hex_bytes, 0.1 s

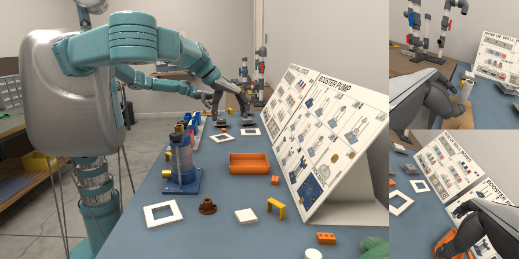R 100 229 816, 0 100 0, 98 0 22, 85, tips 15 -3 124, 21 97 125, 4 96 125. L 81 335 1413, 33 58 -75, -92 0 -40, 18, tips 15 -24 124, 15 -70 125, 6 -44 74. Base. Camera 382, -2 31 95, 100 7 0

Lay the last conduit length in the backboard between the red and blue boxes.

8008008008008008001D58008008008008008008008008008017FF834800800800CF87FF7EC800800812800800800800800800800
